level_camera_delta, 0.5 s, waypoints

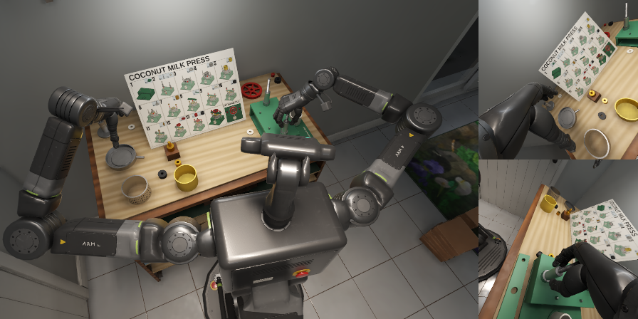R 189 830 721, 0 100 0, -100 0 -9, 24, tips 14 27 125, 24 66 126, 6 66 125, -10 40 66, -22 39 59. L -339 657 545, 0 100 0, 1 0 -100, 96, tips 15 12 123, 21 -106 124, 4 -106 125, -13 -107 122, -28 -104 102. Base. Camera 977, 1 83 55, 100 -1 0

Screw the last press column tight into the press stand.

R497500502500382499499t500500500i500500500m500500500r500501500l501500500 L500500501500500500500 B500500500
